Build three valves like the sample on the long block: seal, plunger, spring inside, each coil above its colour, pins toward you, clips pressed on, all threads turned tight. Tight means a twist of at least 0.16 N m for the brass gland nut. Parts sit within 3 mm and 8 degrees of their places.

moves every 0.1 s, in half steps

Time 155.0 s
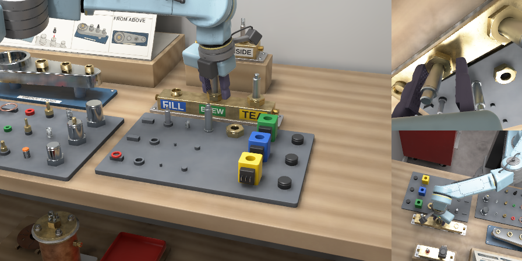C529 R510614488513598516575501434039e424555458

R513502533
R484500517
R463500488
R462500462e446474535
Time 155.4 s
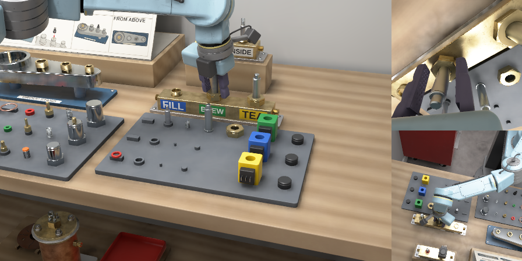C529 R508614488514598516575500433038e424555459

R480500464e474482516
R510500481e511498493
R535500508
R541500536
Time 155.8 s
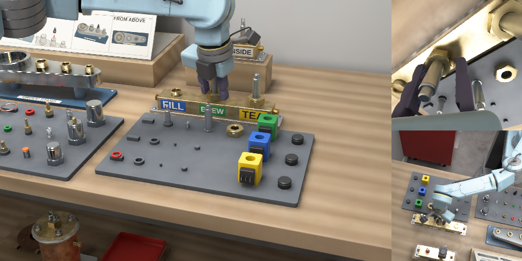C529 R509614487513598516575501434038e423555459

R523502534
R492502523
R468500499
R459500468
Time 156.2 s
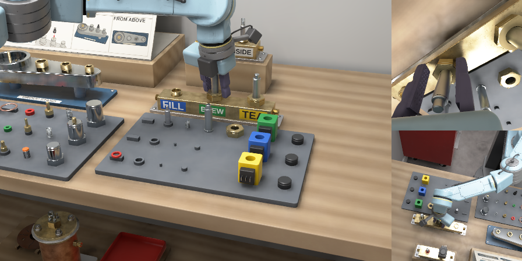C529 R508615488514598516575500433038e425557458

R472500461
R501498474
R530500499
R541500528
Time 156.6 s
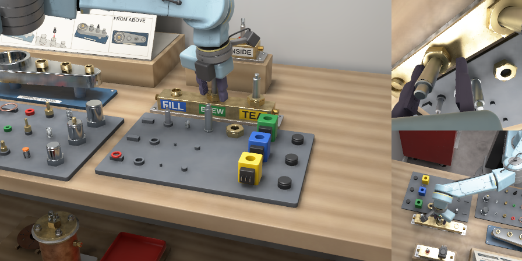C529 R508614485513598516575501434040e422554459

R531500535
R508502517
R493500505
hold
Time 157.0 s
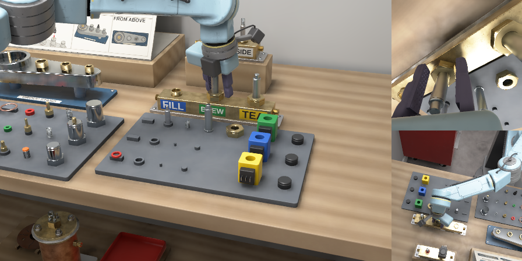C529 R511614490513598516575501434038e427557456

hold
R500500500
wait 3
R500500502
hold
hold
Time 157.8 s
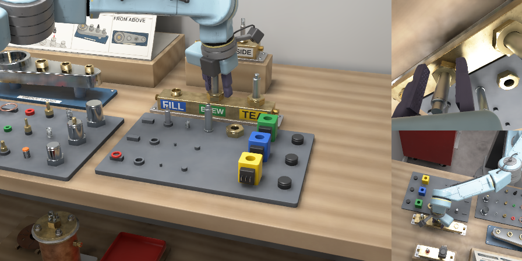C529 R510614490513598516575501434038e427557457

R498500498500498500504
R491500491500492500500
R483500486500488500500
R487500491500492500500
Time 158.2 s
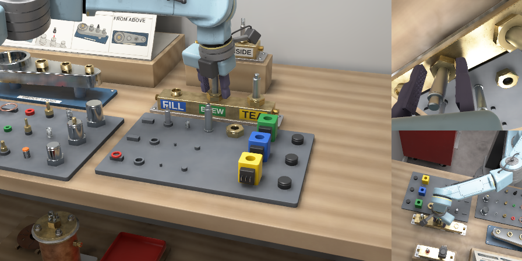C529 R509615489513598516577501436042e424555458

R494500499500496500482
hold
R498500500
hold
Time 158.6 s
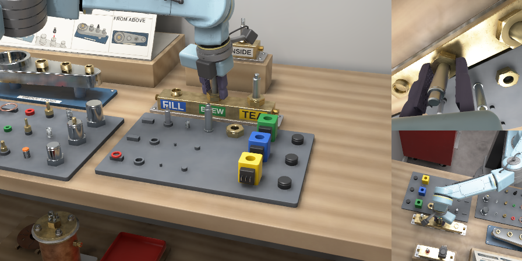C529 R508615488512598517579501439031e423554458

hold
hold
R498500500500502500500
R498500500500510500490e493510507
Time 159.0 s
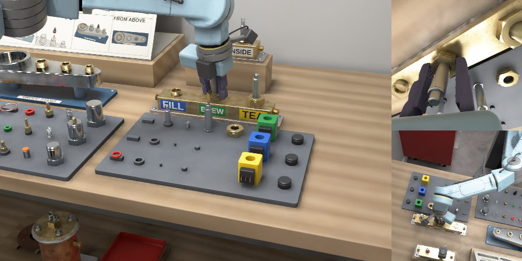C529 R508615488512598517579501439031e423554459

R498500498500518500500
R498500498500514500500
R498500500
hold
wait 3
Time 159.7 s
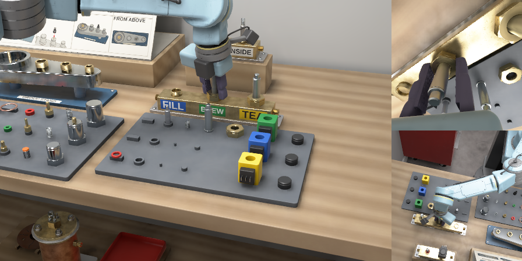C529 R508615488513598516574501433030e422556460

R498500500500504500511
hold
hold
hold
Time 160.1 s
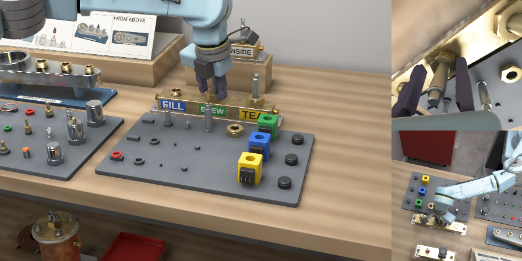C529 R508615488514598516573501432042e422556460

R496496496
R489486485
R475478467500500500486
R455478449498498502500
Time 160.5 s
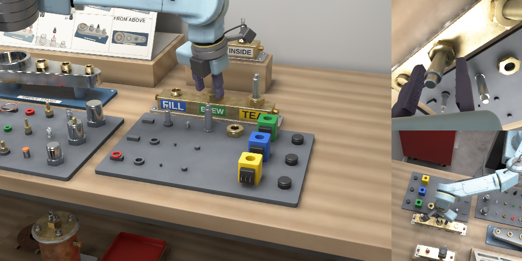C529 R506613486514598516573501432042e418552461

R436482435498496502500
R427490428498494502500
R423496424498492502500
R423500424498492502500e443450506
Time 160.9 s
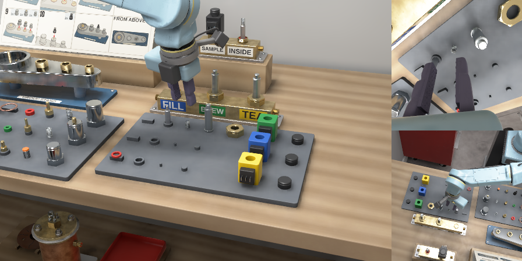C529 R490610470512598516576501435028e405538465

R421500424498492502500e447454503
R423500426498492502500
R423506426498492502500
R427520430496494502500
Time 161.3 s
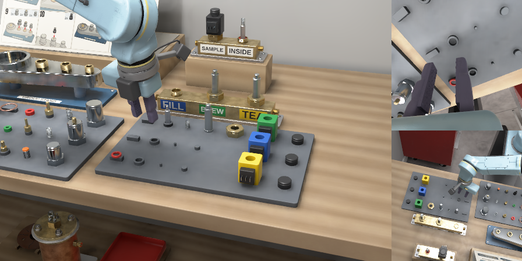C529 R473610454511598516580501440027e395528465

R440528442496494502500
R460530460
R480522478
hold
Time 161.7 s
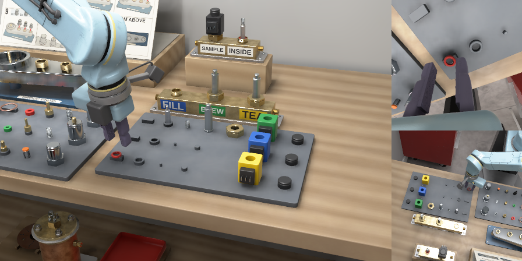C529 R463616445510598514582500442028e392526464

R498502498
hold
hold
R500510500
R498520500
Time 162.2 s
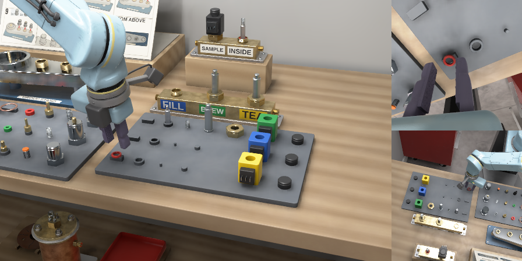C529 R463617444510599514582500442028e392527465

R498522500
R496518500
R496512502
R498506504
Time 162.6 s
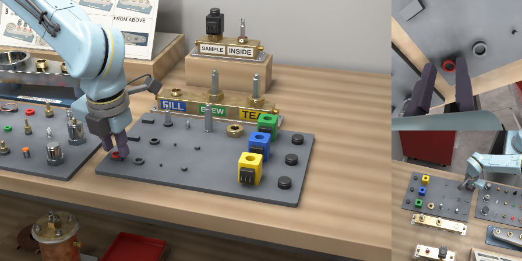C529 R462621445510599514582500442028e393529466

R498502502
hold
hold
R500500502500500500489
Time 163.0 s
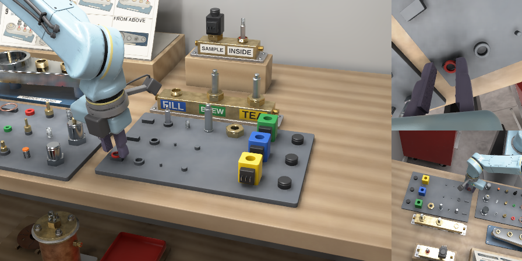C529 R462621445510599514582500442028e392529466

hold
R500500500
hold
R500500500500500500497
